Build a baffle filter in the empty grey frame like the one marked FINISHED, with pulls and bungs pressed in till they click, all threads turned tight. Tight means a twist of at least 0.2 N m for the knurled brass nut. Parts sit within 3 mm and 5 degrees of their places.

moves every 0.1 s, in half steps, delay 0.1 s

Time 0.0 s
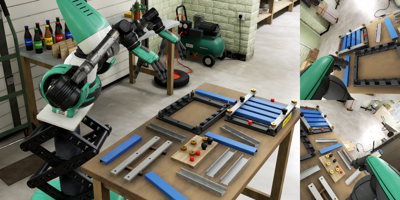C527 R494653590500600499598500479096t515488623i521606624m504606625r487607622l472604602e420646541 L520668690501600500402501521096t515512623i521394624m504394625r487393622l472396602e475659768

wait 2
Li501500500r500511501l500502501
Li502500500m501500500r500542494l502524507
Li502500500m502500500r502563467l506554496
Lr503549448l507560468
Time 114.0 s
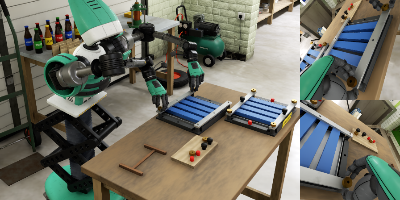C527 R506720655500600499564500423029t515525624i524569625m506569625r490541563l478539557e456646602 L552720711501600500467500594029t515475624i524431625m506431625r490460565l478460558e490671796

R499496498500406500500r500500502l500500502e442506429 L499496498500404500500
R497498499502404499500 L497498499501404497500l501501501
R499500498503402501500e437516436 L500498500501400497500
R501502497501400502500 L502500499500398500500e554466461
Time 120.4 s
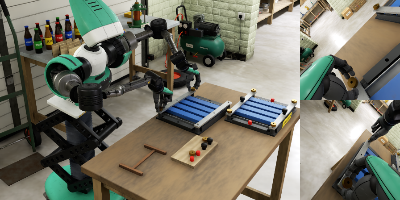C527 R506721654500600499540501592028t515525625i524568625m506568625r490540566l479539559e438668576 L552720710501600499430500428027t515474624i524433626m507432625r490460566l479461560e509658773

R499500503502438499500t500503499i499498499m500498499 L500500500501438502500t500501500i499499500m500501500
R498500501500470500500t501510497i499496499m500496498r500500498l500500499 L498500501501472502500t500496499i499502499m500502499r500500499l500499499
R500500500500504500500t501518494i499493498m500493497r500500497l500500497 L498498501500506500500t501487496i499506498m499506497r500500497l500500498
R500500500500538500500t501520493i499492497m500492496r500500497e477484483 L498498501500540500500t502480494i499510497m499509496l501500497
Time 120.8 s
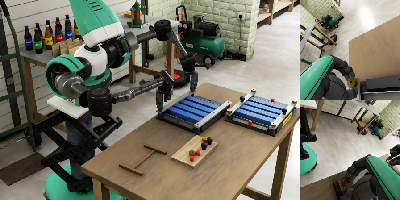C527 R506721654499600500494500600020t516530624i523564625m506564625r490540566l479539559e445675581 L552721710500600500470500405022t515472624i524436625m507435625r490460566l479461560e514657763

R498500501497574499500t501520493i499491497m499490496r500500497l501500497 L498498501500574500500r500500497l501500497
R498498501497592499500r500500497e453450470 L498498501500592500500i498510497m500509497r500500497
R500498500500590500500r500500497l501501498 L499498503500590500500t501482494r500500497l501500497
R500498500502584499500r500500497l500500498e474440493 L499498503500584500500r500500497e457520570
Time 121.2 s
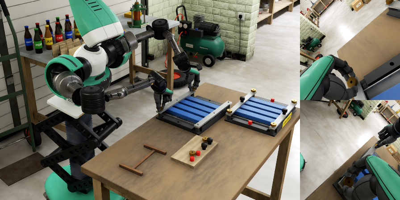C527 R506721654499600499540501592017t515532624i524563625m506564625r490540561l479540556e438668576 L552721710500600500430500429018t516470624i524437625m506437624r490460562l479461556e510659772

R500498500500582500500 L500498500500580500500r500500497l500500498
R500498500500580500500r500501497l500500498e501444515 L500498500500578500500
R500498500500580500500 L500498500498578501500t499482494m500507497r500499498l500499498
R502500499500588500500 L498500501498586501500
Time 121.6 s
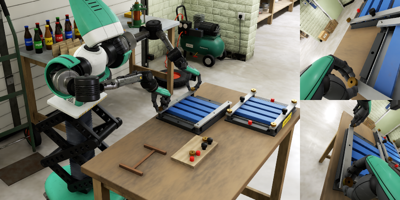C527 R506721655500600500586501552017t515532624i524563625m506564625r490540558l479540553e435656576 L552720710500600501402500482018t516470624i523437625m506438625r490460559l479461553e500664787

R502500499500598500500r499501499l500501499e551478546 L498500501498596501500
R502498499500600500500 L498500501500600500500r500499499l500499499
R502498499500598500500e563480564 L499500503498598501500
R502498499498596501500i498491497r500502499l500501499 L500500500498594501500
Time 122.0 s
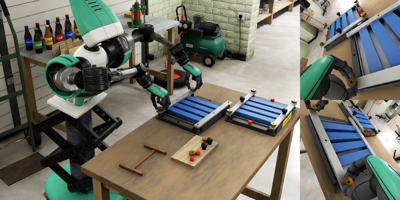C527 R506721655500600500599500485017t516532624i524563625m506564625r490541557l478541552e444651585 L552720710500600501413500549018t515469624i523437625m506437625r490459557l479460552e489673797

R502498499498596501500 L500500500498594501500r499499499l500499499
R501500497500596500500e553502571 L500500500498596501500
R501500497500600500500 L500500500499600503500
R501498497499602503500e543514570 L500498500501604502500
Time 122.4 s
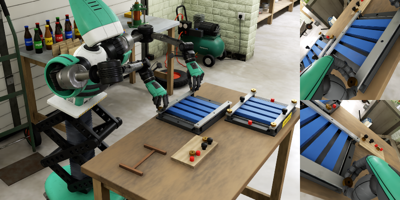C527 R507721655501600500565500424017t516531624i523562625m505563625r490543556l478542551e456650600 L552720710501600500465500594018t515469624i523437625m506437625r490458556l478458551e490672796

R499498498499606503500e534510566 L500500500501606502500
R499500498500602500500t500515495i499494498m500494497 L500500500499604503500t500487496i499508498m500506498
R500498500500576500500t500505499i500498500m500498500e520534526 L499498498499578503500t500496499i500503499m500502499
R500498500501546502500t501500500i500501500m500501500 L499498498501548502500t500501500i500499500m500499500
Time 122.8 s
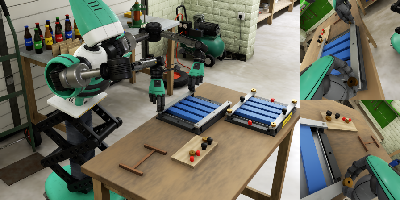C527 R507721655500600499486499401017t515531624i523562625m505564625r490543556l478542551e465656614 L552720710501600499547500588018t515469624i523436625m506437625r490458556l478458551e504666782

R497498499501522502500t501499500i500501500 L500498500501522502500t500501500
Rt501499500i500502500m500501500 L498498501t500502500i500498500m500498500
R498500501t501498500i500503500m500502500 Lt500502500i500498500m500497500
Rt500497500i500504500m500503500 Lt500503500i500497500m500497500
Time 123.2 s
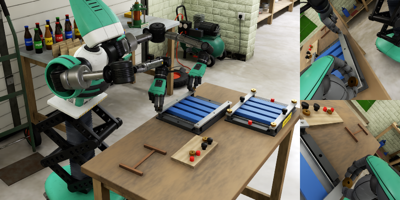C527 R507721655499600500472499404022t515528624i524564625m505565625r490543556l478542551e466657614 L552720710500600499559500581022t515472624i524434625m506435625r490458556l478458551e506666780

Ri500502500 Li500499500m500497500r500500501l500500501
Rt500498500i500502500m500502500r500499502l500499501 Lt500502500i500499500r500500503l500501504
R500498500500492500500r500498506l501498505 L500500500502494499500r500501503l501503504e496494505
R498498501499480498500t500499500i500502500m501501500r500499504l500498504 L500498500502482499500t500502500i500499500m500499500r500502506l500501504e489494513
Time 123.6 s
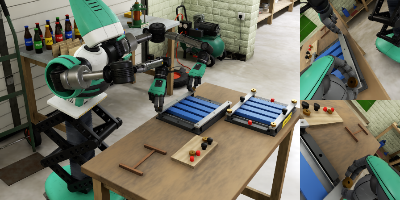C527 R507721655499600500473500404028t515525624i524568625m506568625r490542557l478541552e466657614 L552721710500600500559500581027t515474624i524432625m506432625r490458558l478459553e506666780

R498498501499456498500r500497504l501499506e485454497 L498498501500456500500r500501505l500500502
R498500501500422500500r500498504 L498500501499422498500r500501504l500500502
R497498499500400500500l501500504 L496500502499400498500r500500502
R497500499500394500500e460466444 L496498500499392498500t500500501r500500502l501500502e461522538
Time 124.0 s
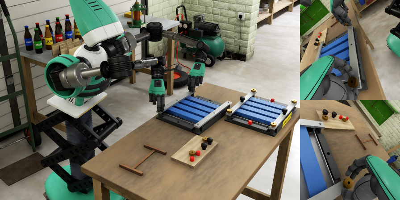C527 R507721655500600499506499400029t515525624i524569625m506569625r490539563l479539558e463650612 L553721710501600501529499596030t515476624i524431625m506431625r490460564l478460556e500667787

R499498498500398500500r500501502 L498498496499396498500r500500502e445530547
R499498498500402500500 L497498499499402498500l501500502
R497502499500406500500e449500428 L498502501500404500500
R500496500500408500500 L502496499499406498500
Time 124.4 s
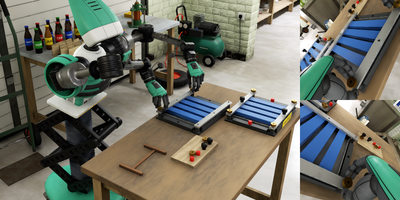C527 R506721655500600499574500433029t515525624i524569625m507569625r490540565l479540560e454646599 L552721711500600501455499589030t515476625i524431625m506431625r490460566l479460558e489673797

R499498498500408500500e441512431 L499498498499406498500
R499500498503404501500 L499498498499402498500
R499500498503398501500e440522441 L499500498502396499500
R501500497502406499500 L502500499502404499500e558458452
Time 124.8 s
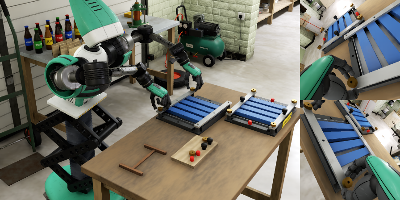C527 R506721655500600499600500497029t515525624i524569625m507569625r490540566l479540560e442648584 L552720710500600499407501538030t515476625i524431625m506431625r490460566l479460559e490673796

R503498496502418499500 L502500499502416499500
R502500499501424502500 L501500502502422499500
R504500498501424502500e499520489 L500502500503422501500e552462435
R504500498502424499500e510578485 L502500499501422502500
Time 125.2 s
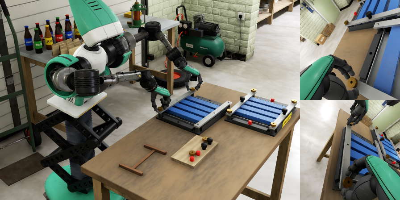C527 R506721655500600499581501559029t515525624i524569625m507569625r490540566l479540560e435652578 L552720710501600499404501474030t515476625i524431625m506431625r490460566l479460559e501665786

R503500501502418499500t500504500i500497500m500496500e522622486 L500498500501418502500t500495500i500504500m500504500
R499502498501406502500t500505500m500495500e540610511 L500500500501406502500t500494500i500505500
R500500500501408502500i500497500m500495500 L500500500503408501500i500505500m500504500
R501498502502434499500t500503500i500497500 L500500500503434501500t500498499i500501500m500501500
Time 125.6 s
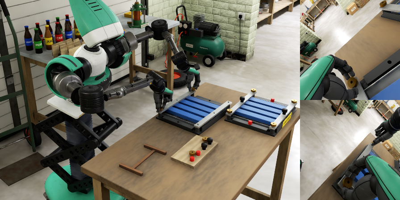C527 R506721654500600499530501595024t515528624i524567625m506566625r490540566l479540560e440671577 L552720710501600499438500421023t515472625i524434625m506434625r490460566l479460559e511659771

R498500501502466499500t499499500i500497501m500501500 L498500501501468502500t501491497i499503499m500503499r500500498l500500499
R498500501500500500500t500505499i500499500m500498499 L498500501501500502500t502483495i499506498m500506498r500500497l500500497
R498500501498534501500t500514496i499497499m499494498r500500498l500500498 L498500501501534502500t502479493i499509497m499509496r500500497
R500500500498570501500t501521493i499493497m499490496r500500497e460468471 L499498503500570500500r500500497l501499498e476500549
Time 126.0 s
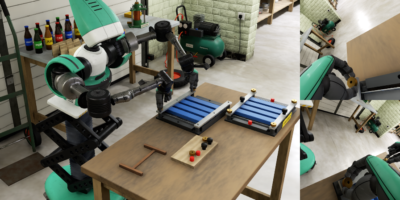C527 R506721654500600500506500600020t516529624i524564625m506564625r490540566l479540560e443675579 L552721710500600500459500409018t515469624i523437625m506436625r490460564l478460557e513659766

R500500500499592498500t502520493r500500497l501500497 L499498503500590500500i499509497m500509496r500500497l501499498
R498498501499594498500t501515495m500491497r500500497 L499498503500592500500m500509497r500500497l501499498
R501498502500588500500t501514496r500500497l501500498 L499500503500590500500r500500497l500500498
R501498502500586500500t501516495i499493498m500490496r500500497l500500498e497448506 L499500503500586500500t500480493r500499497l500500498
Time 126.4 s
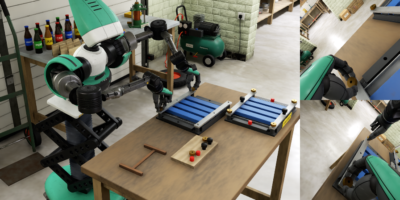C527 R506721654500600499558501581018t515531624i524564625m506564625r490540562l479540557e436668575 L552721710500600500417500444017t516469624i524437625m506436624r490460561l479459555e507661777

R500498500500584500500t502519494i499493498m500489496r500500497l500500498 L499498503500584500500
R500498500500586500500l500500498 L499500503498586501500m500508497r500499498l500499498
R501500502500594500500r500501498l500501498e540474533 L501500502498594501500
R501498502500602500500r500501498l500501498 L502500504500602500500
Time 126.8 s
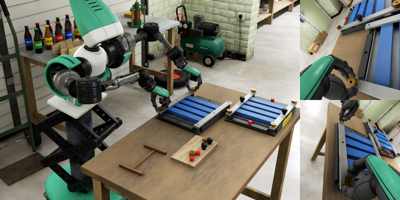C527 R506721655500600499598500522017t516531624i524563624m507564625r490540559l479540554e440658579 L552721710500600500401500513017t516469624i524437625m506436625r490459558l478459552e493671794

R503498501500602500500 L502500504500602500500r500499499
R503500501500598500500e566486565 L501500502498596501500
R503500501500594500500r499501499l500501499 L501500502498594501500
R502498499498594501500 L503500501498594501500t500481494r499499499
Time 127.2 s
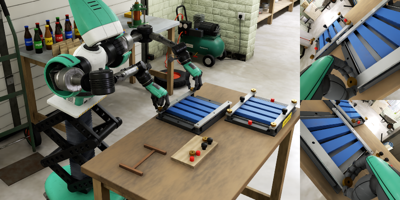C527 R506721655500600500591500458017t516531624i524563624m507564625r490541557l478541552e450656589 L552721710500600501429499570017t516469624i524437625m506436625r490458557l478458551e488673797

R502498499499596503500e551510568 L503500501498596501500
R500500500501600502500t502520493m499489495r500502499l500500499e543484577 L503500501498600501500e546472467
R502500499500604500500e530458584 L503500501499602503500
R502500499500606500500 L503498501499606503500
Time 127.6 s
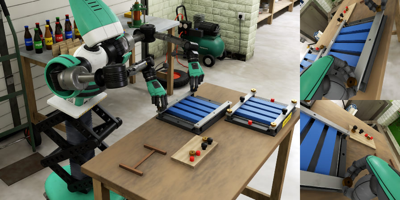C527 R507721655501600500541500409017t516531624i524563624m507563625r490542556l478542551e461655604 L552721711501600501493499600017t515469624i524437624m506436625r490458556l478458551e494670793

R500498500501592502500t501511497i499497499m499494498 L504498498498594501500t500489497i499505499m500505498
R500498500501564502500t500501500i500499500m500499500r500499500e516536518 L503500496498564501500t501500500i500501500m500501500
R500498500501536502500t500499500i500501500m500501500l500500501 L501498497500536500500t500501500i500499500m500499500
Rt501499500i500502500m501501500 L499498498500516500500t499502500
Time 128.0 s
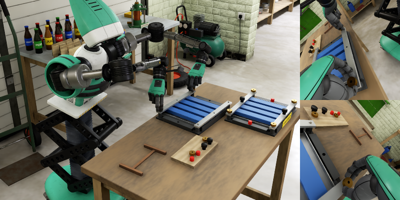C527 R507721655500600499475499403020t515529624i524563625m506564626r490543556l478542551e466657615 L552721710501600500557500582020t517470624i524436625m507435625r490458556l478458551e505665780

Rt501499500i500503500m500502500 Li500499500m500498500
R498500501500500500500t501498500i500503500m500502500 Lt499502500i500498500m500497500
Rt500497500i500503500m500503500 Lt499503500i500497500
R500500500t500497500m500503500r500499502l501499502 Li500498500
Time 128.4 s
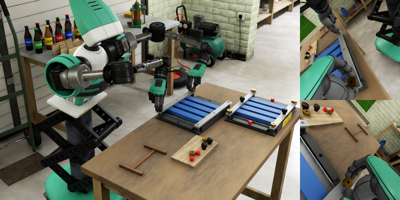C527 R507721655500600499472499404023t516528624i524566625m507566626r490542556l477542552e466658615 L552721710501600500560500580023t516472624i524434625m507433625r490458556l478458551e506665780

R500500500r500498506l501498503 L500500500t500502500r500501502l500501502
R500500500500488500500i500501501r500499505l501497504 L500500500500486500500i500499500r500501504l501502503
R500500500500462500500i500501501l501498503e491482487 L500500500500460500500t500501500m500499500r501503505l501503504
R498498501502432499500r500500502l501499503 L498498501500432500500r500501506l501501505
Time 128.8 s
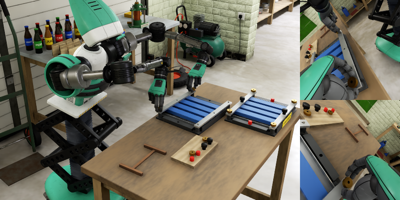C527 R507721655500600499479499402029t515525624i524568625m507569626r490540561l478539555e465656614 L553721710501600500553499585028t515475624i524432625m507432625r490459559l478460554e504666783

R497498499500408500500r500500502e473468458 L496498502500408500500i500499500
R497498499500398500500r500500502 L496496502500396500500r500499503l500500503
R497498499500398500500r500500502l500500501e460472440 L497498499500398500500r500500502
R497498499500402500500r500500502l500500501 L499498498499402498500r500500502l500500501
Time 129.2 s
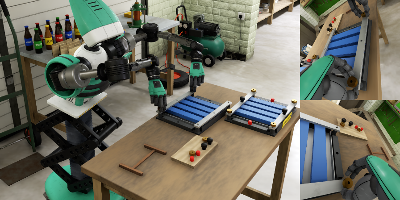C527 R507721655500600500537500407029t515525624i524569626m507569626r490541563l479538558e461651606 L552721711500600501497499600029t515475624i524431625m507431625r490460564l479461558e495670792

R499500498500406500500r500500502 L499498498499406498500
R499500498500408500500l500501501e446500431 L499498498499406498500
R499500498500408500500r500500501 L500500500500406500500
R500498500502406499500e438512433 L500498500500404500500
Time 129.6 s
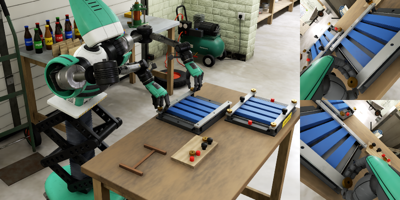C527 R507721655500600499589500454029t516525624i524569626m507569626r490540565l479538559e450649592 L552721710500600500432500574029t515475624i524431625m507431625r490460566l478461559e487674798

R499500498503406501500 L502498499502404499500e537474476
R501500497500408500500 L502500499502406499500
R501500497500412500500 L500500500502410499500e559456449
R501502497503418501500 L500502500503414501500
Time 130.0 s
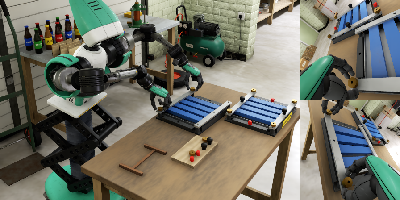C527 R506721655500600499597500523029t516525624i524569626m507569626r490540566l478539559e438652580 L552720710500600499401501512029t515475624i524431625m507431625r490460566l478461559e494670793

R504498498503422501500e488514486 L503500501503420501500e556458435
R504500498503424501500t499503500i500497500m500496500e504560487 L500502500503422501500t500497500i500502500m500502500
R503500501503420501500t499505500i500494500m500494500e516602487 L501500502503416501500t500495500i500504500m500504500
R500500500503414501500e529602503 L500498500503412501500m500504500
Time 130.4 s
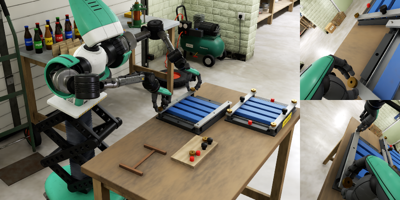C527 R506721655500600499567501575028t515525624i524568626m507568626r490540566l478539559e435659576 L552721710501600499411500453028t515475624i524431625m507431625r490460566l478461559e505662780

R500500500500414500500t500504499i500498499m499498499 L499498498503416501500t500497500i500504500m500504500
R500500500500422500500t501511497i499495498m499495497r500500498l501500499 L500500500501424502500t500497499i499500500m499500500
Rt502518494i499492497m499491496r500500497l501500497 Lt501491497i499502499m500503498r500500498l501500499
R501500502500516500500t501520493i499491497m500490496r500500497 L498500501501516502500t502483495i499506498m500507497r500500497l501500497e497494506
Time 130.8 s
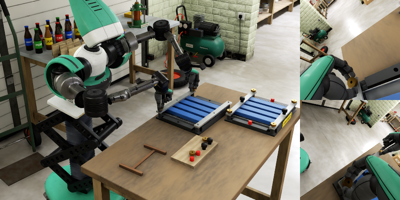C527 R506721654499600500507500600018t516530624i524563625m506564625r490540565l479539559e443675579 L552721710501600499458499409021t515471624i524435625m506434625r490460566l478461559e513659765

R498498501499560498500r500500497l501500497 L496498502501560502500t502481494i499508498m500509497r500500497
R498498501499580498500t499516495i499493498m500493497r500500497 L497498504500580500500r500500497l501500497
R501498502500586500500t499512497i499495499m500493498r500500497l500500498 L499500503500586500500t500482494i499509498m499510497r500500497
R501498502500586500500t501514496i498494499m500492497r500500497l500500498e480450492 L499500503500586500500r500500497l500500498
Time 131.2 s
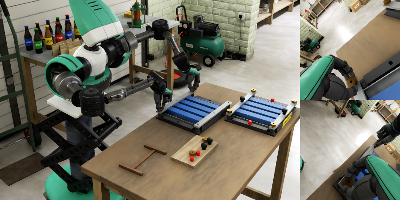C527 R506722654500600500542501591017t515531624i524562624m506564625r490540561l479539555e438671576 L552721710500600499429500430017t517468624i523437625m506436625r490460563l479461556e509660773

R500498500500584500500t501517495i498493498m499491497l500501498 L499500503500584500500t499481494r500500497l500500498e450528573
R500500500500586500500t502519493i498492497m499490496r500501497l500501498e506454511 L499500503500586500500
R500500500500590500500 L499500503500590500500t498481493m500508496r500499497l500499498
R502500499500592500500t501518494l500501499 L502500504500592500500t498482494i499507498m500508497
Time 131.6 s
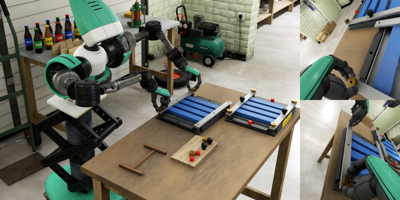C527 R506721655500600500592500540017t515531624i523562625m506564625r490541558l479540552e437660577 L552721710500600500400500494016t517468624i524437625m506436625r490460559l479461553e496669791

R502500499500594500500r499501499l500501499e554480546 L502500504500594500500t497484495m500507497
R502500499500598500500 L502500504498596501500i499506498r500499499l500499499
R502500499498598501500e566482565 L502500504498596501500t498485495
R502500499498594501500r500502499l500501499 L503500501498594501500r499499499l500499499
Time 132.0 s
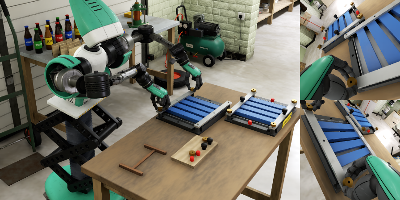C527 R506721655501600500596500470017t515531624i523562625m506564625r490542557l478541551e449656588 L552721710500600501420500560017t516468624i524437625m506436625r490459557l478459552e488674798

R502500499498594501500i499492498 L503500501498594501500
R501500497501596502500t500516495i499494498m500492497e552508570 L503500501498596501500t498483494i499507498r500499499
R499500498501596502500e543488573 L503500501498598501500t499482494m500509497e542474469
R499500498498600501500t501518494i499493498m500491496e531454585 L503500501498602501500t499481493i499508497
